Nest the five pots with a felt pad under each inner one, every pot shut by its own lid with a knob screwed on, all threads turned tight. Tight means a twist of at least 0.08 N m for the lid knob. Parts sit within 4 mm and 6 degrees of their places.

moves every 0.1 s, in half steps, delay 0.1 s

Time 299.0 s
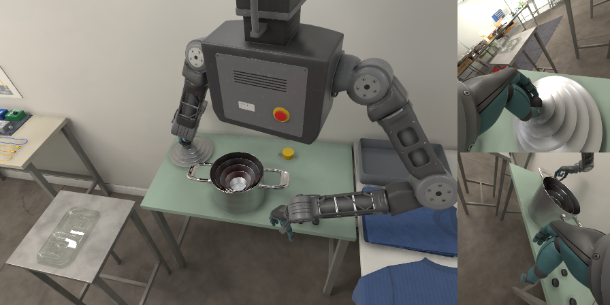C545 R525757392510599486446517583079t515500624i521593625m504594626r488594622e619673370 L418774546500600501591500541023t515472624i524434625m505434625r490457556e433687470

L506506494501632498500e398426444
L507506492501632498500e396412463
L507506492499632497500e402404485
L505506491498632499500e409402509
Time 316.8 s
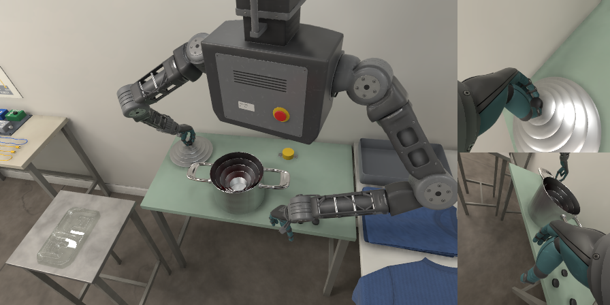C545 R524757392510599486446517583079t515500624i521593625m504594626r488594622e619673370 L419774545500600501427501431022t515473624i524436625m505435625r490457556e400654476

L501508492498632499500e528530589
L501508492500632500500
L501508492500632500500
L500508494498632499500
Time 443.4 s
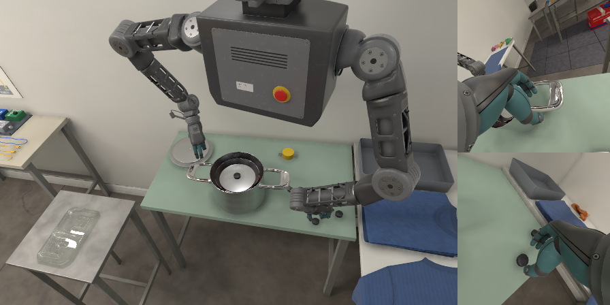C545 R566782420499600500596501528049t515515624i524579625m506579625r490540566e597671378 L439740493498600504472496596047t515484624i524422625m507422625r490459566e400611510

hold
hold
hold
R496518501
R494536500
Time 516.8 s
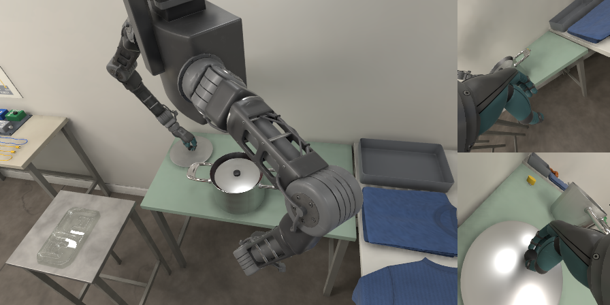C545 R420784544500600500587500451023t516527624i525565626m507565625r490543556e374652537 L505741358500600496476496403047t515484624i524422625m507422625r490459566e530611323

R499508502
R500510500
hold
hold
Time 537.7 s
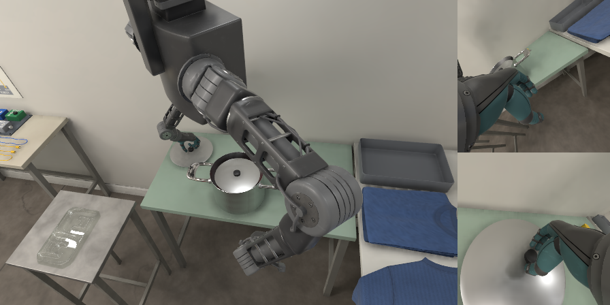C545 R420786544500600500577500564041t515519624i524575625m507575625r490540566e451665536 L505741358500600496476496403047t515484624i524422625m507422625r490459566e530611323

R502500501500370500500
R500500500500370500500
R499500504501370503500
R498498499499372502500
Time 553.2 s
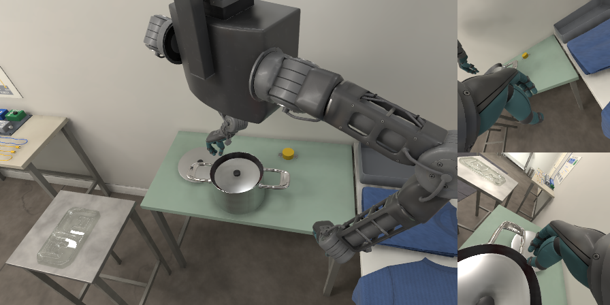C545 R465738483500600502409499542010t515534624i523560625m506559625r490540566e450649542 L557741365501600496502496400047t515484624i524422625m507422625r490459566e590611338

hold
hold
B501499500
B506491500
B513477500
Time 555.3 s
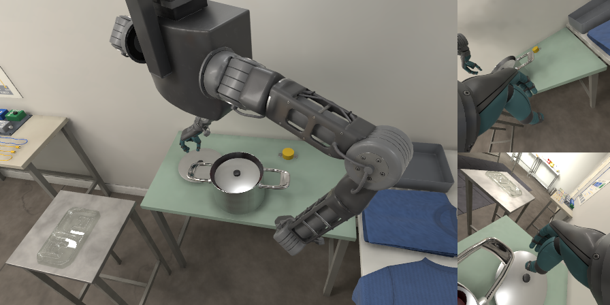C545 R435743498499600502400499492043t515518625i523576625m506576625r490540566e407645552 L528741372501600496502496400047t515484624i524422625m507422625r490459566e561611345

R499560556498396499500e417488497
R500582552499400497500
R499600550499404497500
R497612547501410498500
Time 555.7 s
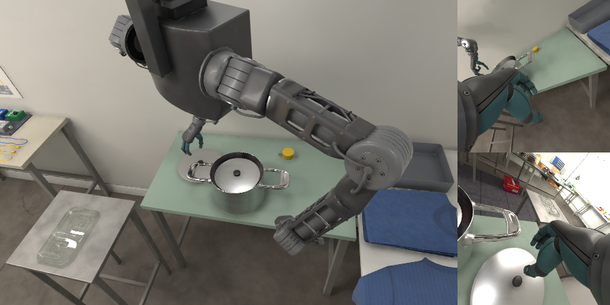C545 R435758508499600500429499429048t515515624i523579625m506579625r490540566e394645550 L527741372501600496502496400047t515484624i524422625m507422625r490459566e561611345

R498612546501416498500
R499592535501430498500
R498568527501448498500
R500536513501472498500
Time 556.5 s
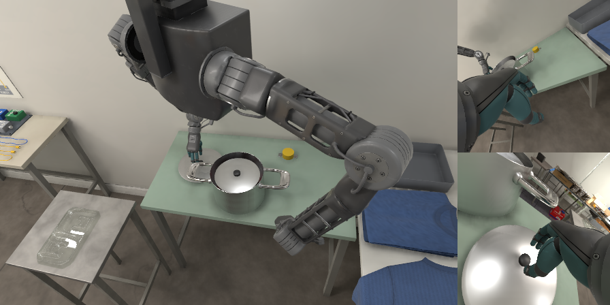C545 R434778517500600500476500403049t515515624i523579625m506579625r490540566e392654542 L527741372501600496502496400047t515484624i524422625m507422625r490459566e561611345

hold
R502520501
R502538501
R503542499
R502530501t500506500i500495500m500495500
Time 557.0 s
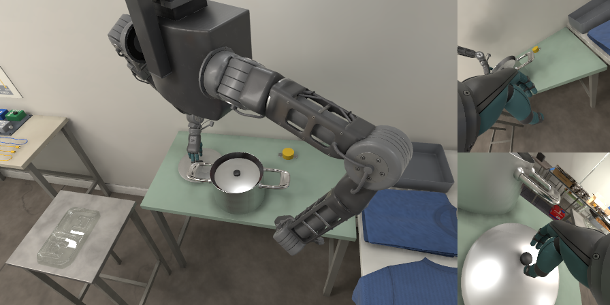C545 R434783516500600500476500403049t515515624i523579625m506579625r490540566e396658540 L527741372501600496502496400047t515484624i524422625m507422625r490459566e561611345

R499516502
R500508500t500511500i500490500m500490500
R500504500t500512500i500489500m500488500
Rt500511500i500489500m500488500
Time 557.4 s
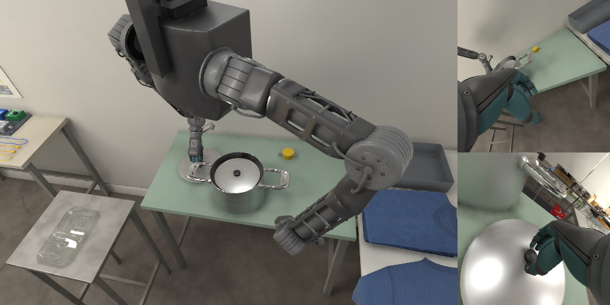C545 R435786517500600500476500403033t515523625i523571625m506571625r490540566e397659538 L527741372501600496502496400047t515484624i524422625m507422625r490459566e561611345

Rt500500499i500497501m500498500
Rt501510497i500499499m500497498r500500499
R499502502t502521492i499494497m500493495r500500497
Rt503528490i499490496m499489494
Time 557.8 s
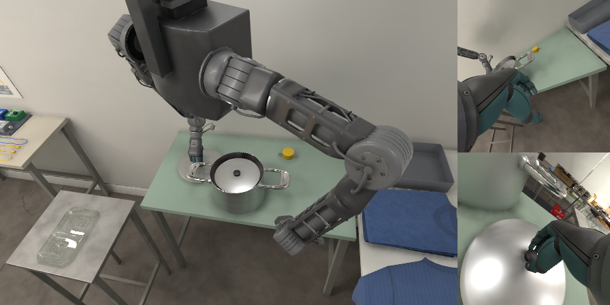C545 R435787517500600500476500403026t515526624i524567626m506567626r490540565e397659538 L527741372501600496502496400047t515484624i524422625m507422625r490459566e561611345

Rt502525491m499488495r500500497
R499500497t502525491i498487496m499486495r500500497
Rm500486495
Rr500500497
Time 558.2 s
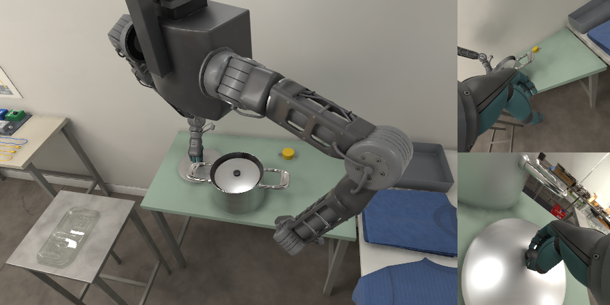C545 R435787517500600500476500403023t515528624i524567625m505567625r490540561e397659538 L527741372501600496502496400047t515484624i524422625m507422625r490459566e561611345

Rr500501497
hold
hold
R500500500500530500500r500501498
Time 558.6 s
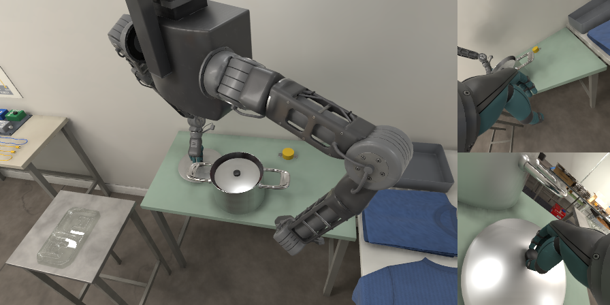C545 R435787517500600500476500403024t515528624i523567625m506567625r490541558e397659538 L527741372501600496502496400047t515484624i524422625m507422625r490459566e561611345

R500500500500558500500
R502500501500574500500
R500500500500570500500r500501499
R499500502502548501500t509525491
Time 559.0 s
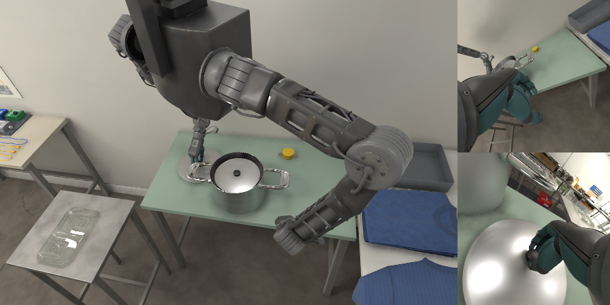C545 R435787517500600500442500419022t508529623i524565624m506568625r490542556e406660539 L528741372501600496502496400047t515484624i524422625m507422625r490459566e561611345

Rt513525491i498491497m499485494
hold
Rt516525491
hold
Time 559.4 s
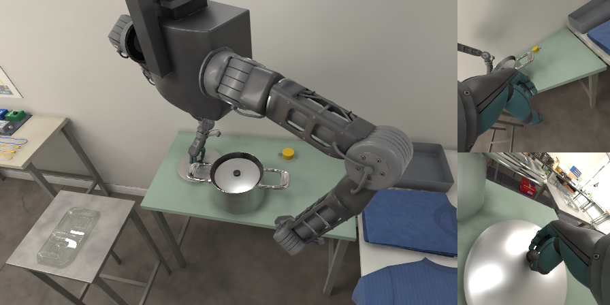C545 R434787517500600500431500428022t507529623i524564624m506568625r490543556e408660539 L527741372501600496502496400047t515484624i524422625m507422625r490459566e561611345

hold
Rt515526491i498490497
hold
Rt507513497i499495499m500492498
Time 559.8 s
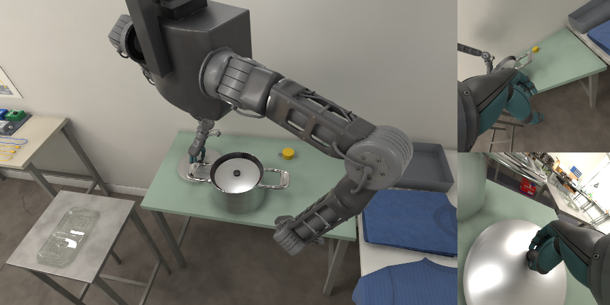C545 R434787517500600500431500427022t511529623i524565624m506568625r490543556e408660539 L527741372501600496502496400047t515484624i524422625m507422625r490459566e561611345

Rt498500500i500499500m500500501
Rt498498500i500502500m500502500
Rt499496500i500504500m500504500
Rt501492500i500508500m500507499r500499502
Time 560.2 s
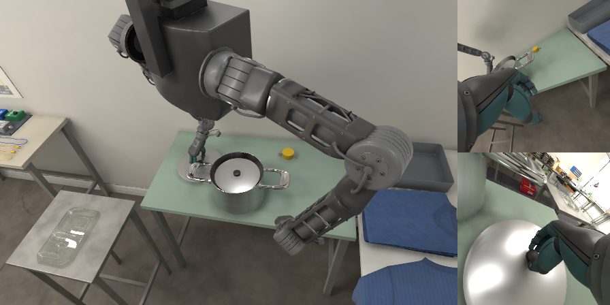C545 R435787517500600501431500428026t509526624i524566625m506570625r490543556e408660539 L527741372501600496502496400047t515484624i524422625m507422625r490459566e561611345

Rt504492500i500509500m500507499r500499505
Rt504495501i500504501m500502500r500499506
Rt504499501r500499505
Rr500499505
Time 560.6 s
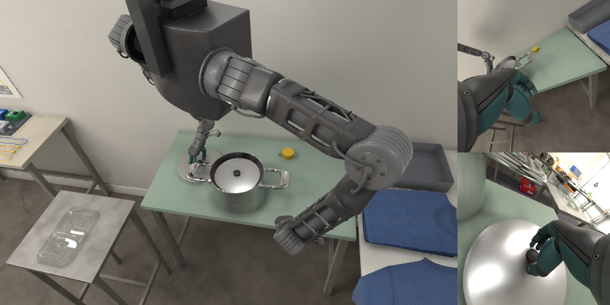C545 R434787517500600501431500428041t513519624i524574625m506575625r490542561e408660539 L527741372501600496502496400047t515484624i524422625m507422625r490459566e561611345

Rr500499504
hold
R495500503i500501500
R494500504t501513500i500487500m500488500r500500501
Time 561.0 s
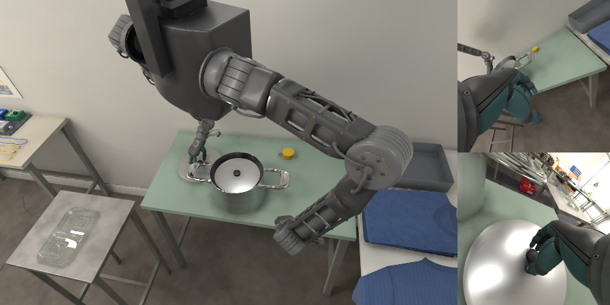C545 R435787517500600501431500428039t514519625i524573626m506574625r490541565e408660539 L527741372501600496502496400047t515484624i524422625m507422625r490459566e561611345

hold
Rt500513500i499488500m500488500
Rt500506498i499495498m500498499
Rt502518494i498490496m500494496r500500498
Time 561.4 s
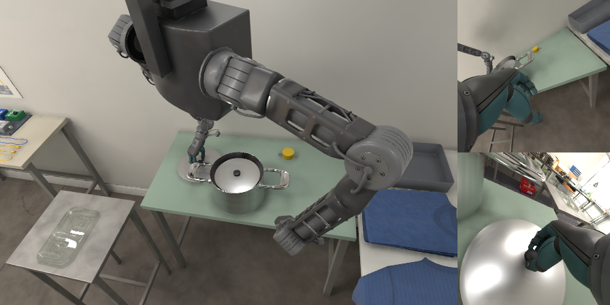C545 R434787517500600500431500428025t515526626i525566627m506566626r490541566e407660539 L527741372501600496502496400047t515484624i524422625m507422625r490459566e561611345

Rt503529489i497485494m500489494r500500497
R500500500t503526490
Rt503526490i497484495r500500497
Rt503521493i497486496m500491497r500500497
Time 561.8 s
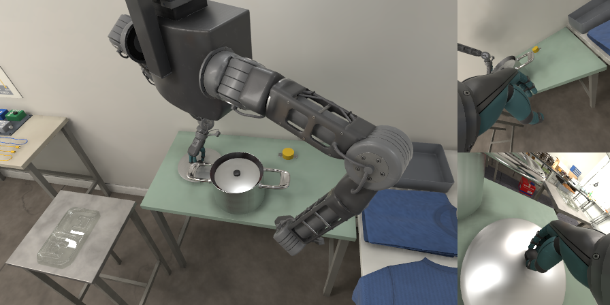C545 R434787517500600501431500428023t515528624i525566626m506566625r490541563e407660539 L527741372501600496502496400047t515484624i524422625m507422625r490459566e561611345

hold
Rt503522493r500500497
hold
hold
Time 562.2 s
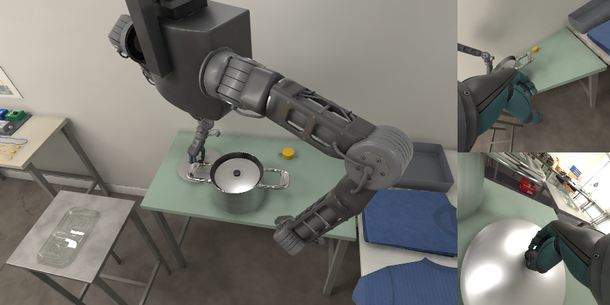C545 R434787517500600501431500428023t515528624i524566626m506566625r490541559e407660539 L527741372501600496502496400047t515484624i524422625m507422625r490459566e561611345

R498484508i498486496r500501497
R496470518
R494464546t503523492i498485495m500490496
R492462565t503526491i497484495m500488495r500501499
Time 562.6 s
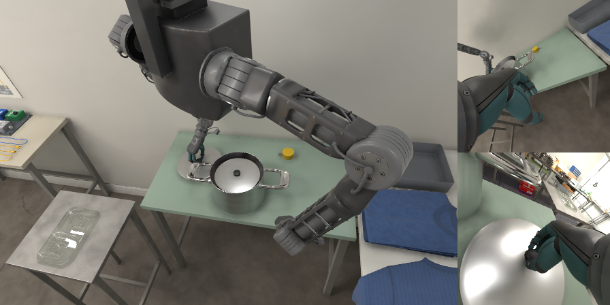C545 R433783521500600501431500428023t515528624i525566626m506566625r490542557e405657542 L527741372501600496502496400047t515484624i524422625m507422625r490459566e561611345

R489448566t503529489i497482494m500487494
R491430554t503530488m499486494r499501499
R495404530
R498382512i496482494
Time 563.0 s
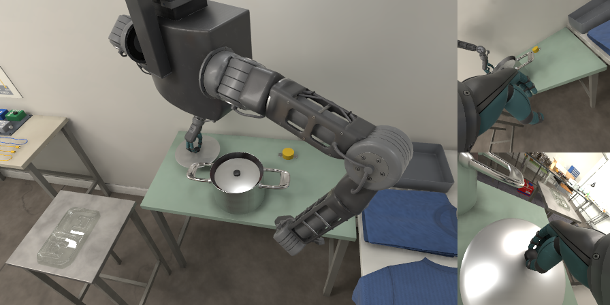C545 R431770532500600501431501428022t515528624i525566626m505566625r489543556e398647550 L527741372501600496502496400047t515484624i524422625m507422625r490459566e561611345

R500370500498502499500
R507372492
R527390467498508499500e469458513
R549416438500514500500
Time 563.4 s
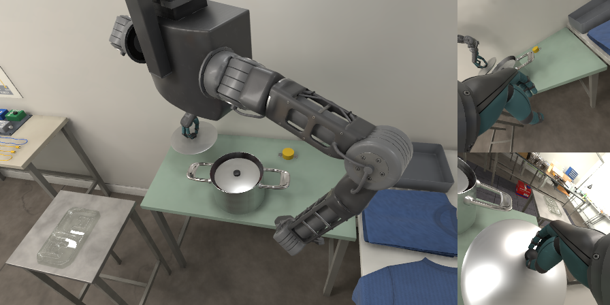C545 R433745530500600501429501429022t515528624i524566626m505566625r489543555e387633555 L527741372501600496502496400047t515484624i524422625m507422625r490459566e561611345

R569448411497520501500
R581472398497522501500
R585488391498524499500
R588496390500524500500
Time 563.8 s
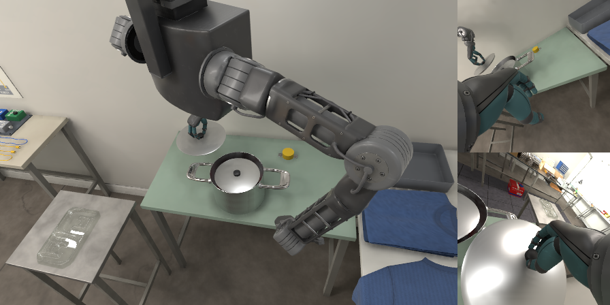C545 R448738511500600500419500441022t515528624i524566626m505566625r489543555e399639555 L527741372501600496502496400047t515484624i524422625m507422625r490459566e561611345

R587498391500524500500
R587498391500524500500
R585498391498524499500
R585498391500524500500e614548438
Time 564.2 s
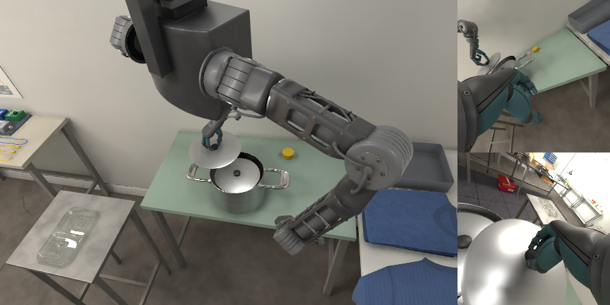C545 R466738489500600500411500455022t515528624i524566626m505566625r489543555e422649549 L527741372501600496501496400047t515484624i524422625m507422625r490459566e561611345

R585498393500524500500
R582500396500524500500
R564508420498518499500
R540516446499512497500
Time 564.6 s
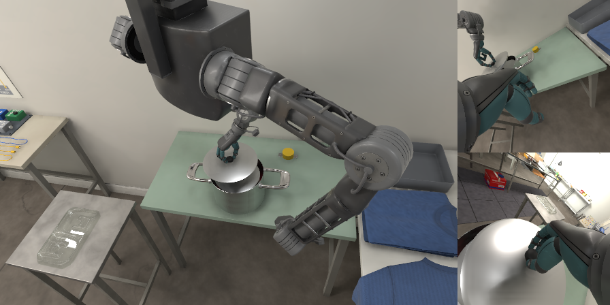C545 R482739470500600500405500470022t515528624i524566626m505565625r489543555e444656534 L528740372501600496502496400047t515484624i524422625m507422625r490459566e561611345

R516514476501506498500
hold
hold
R499498502
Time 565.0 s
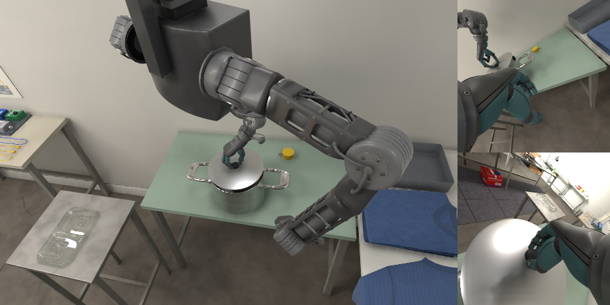C545 R484741466500600500404500472022t515528624i524566626m505565625r489543555e447657530 L527741372501600496502496400047t515484624i524422625m507422625r490459566e561611345

hold
hold
hold
R503506499499500504500
R504516499
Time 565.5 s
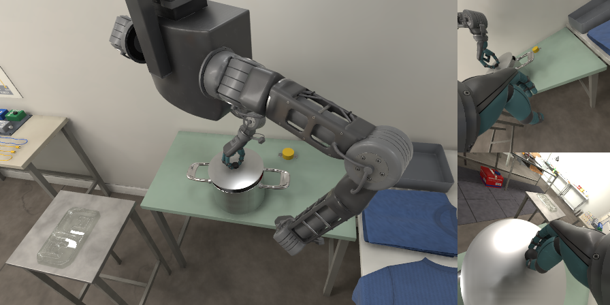C545 R484741467500600500404500472022t515528624i524566626m505565625r489543555e447657530 L527741372501600496502496400047t515484624i524422625m507422625r490459566e561611345

R505522497497500503500
R503522499
R500520500
R499516502
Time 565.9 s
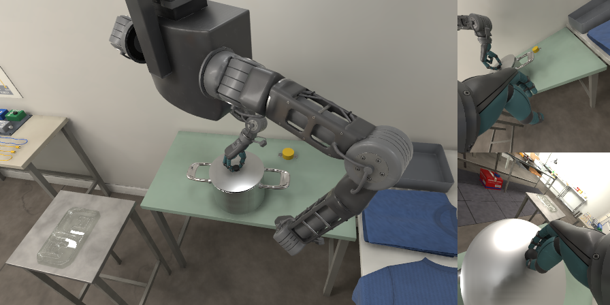C545 R485746466498600499404498472022t515528624i524566626m505565625r489543555e448659527 L527741372501600496502496400047t515484624i524422625m507422625r490459566e561611345

R500514500
R501512498
R501508498
hold
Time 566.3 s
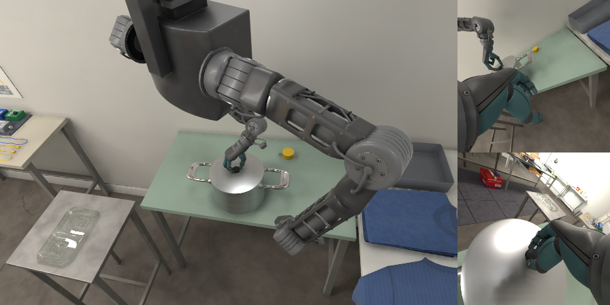C545 R485748466498600499404498472022t515529624i524566626m505565625r489543555e448659526 L527741372501600496502496400047t515484624i524422625m507422625r490459566e561611345

hold
R500508500t502522492i498485495m501490496
Rt501508498i499495499m500496499
R501506498t500499500i500501500m500501500
Rt500497500i500504500m500503500
Rt500495500i500505500m500505500
R500504500t500487500i500512499m501513500r500498505
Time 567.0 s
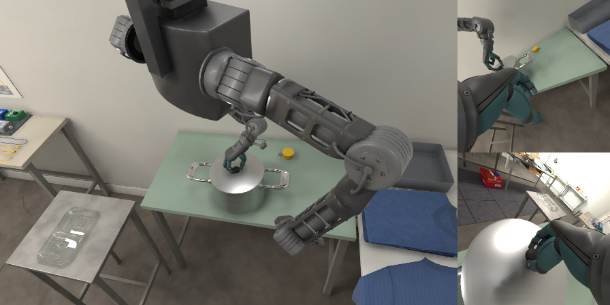C545 R485749466498600499404498473027t514527624i524569626m505568625r489543555e448659526 L527741372501600496502496400047t515484624i524422625m507422625r490459566e561611345

Rt501485500i499511499m501514500r501499505
R499504502502500501500t501485500m501507500r500500507
Rt501489501i499501500m501500501r500499506
Ri500498500r500499505
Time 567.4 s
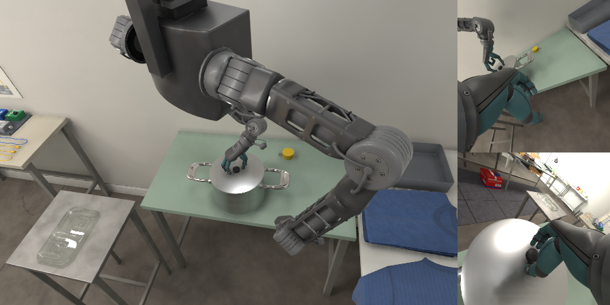C545 R485749466498600499404498473050t515515623i524580625m506580625r490542562e448659526 L527741372501600496502496400047t515484624i524422625m507422625r490459566e561611345

R499502502
R499498502t500499500i501500500
R501488503t500508500i500499500m500497499
R505464504t500516499i499496500m500495498r500500497
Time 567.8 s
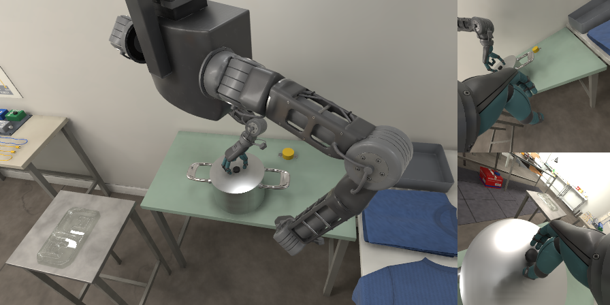C545 R485748466498600499404498473050t515512624i524578625m506578626r490541566e448659527 L527741372501600496502496400047t515484624i524422625m507422625r490459566e561611345

R513436504t501520498i499493500m500492498
R539416510t500498500i500501500m500502500r500500501
R562410518i501503500m500504501
R569422520t499489501
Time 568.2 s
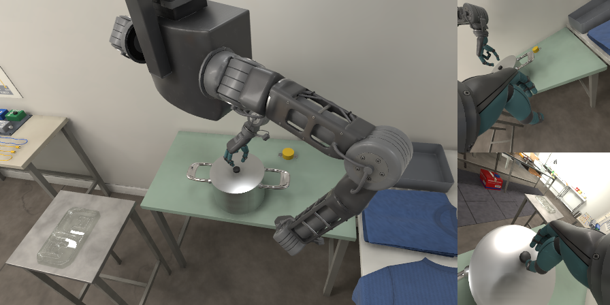C545 R491733468498600499404498472040t516521624i524576625m506576625r490540565e452654531 L527741372501600496502496400047t515484624i524422625m507422625r490459566e561611345

R558444516i500501500
R533470508
hold
hold
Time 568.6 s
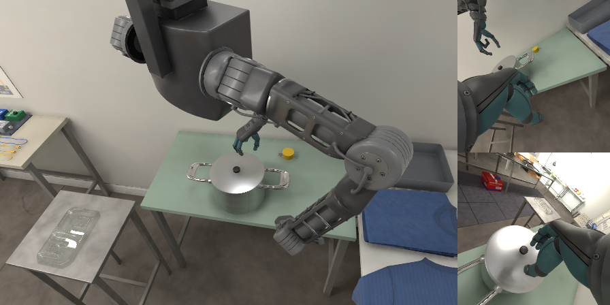C545 R499725471498600499404498472046t515516624i524578625m506577625r490541566e456650531 L527741372501600496502496400047t515484624i524422625m507422625r490459566e561611345

hold
hold
hold
hold
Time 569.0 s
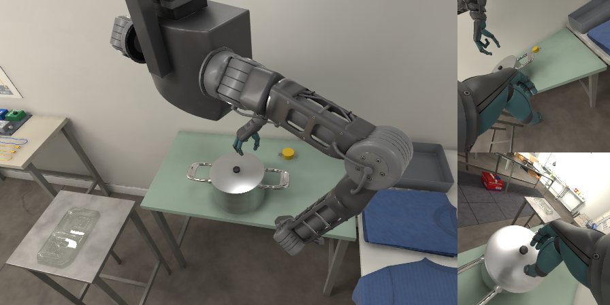C545 R499725470498600499404498472046t515516624i524578625m506577625r490541566e456650531 L527741372501600496502496400047t515484624i524422625m507422625r490459566e561611345

hold
hold
hold
hold
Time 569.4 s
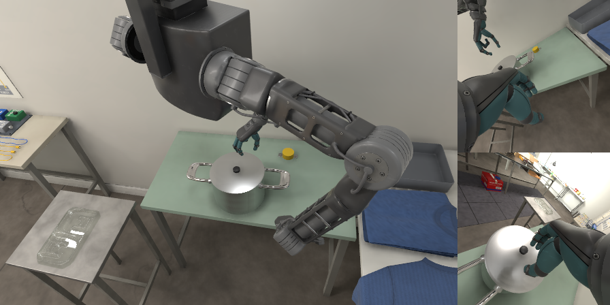C545 R499725470498600499404498472046t515516624i524578625m506577625r490541566e456650531 L527741372501600496502496400047t515484624i524422625m507422625r490459566e561611345

done
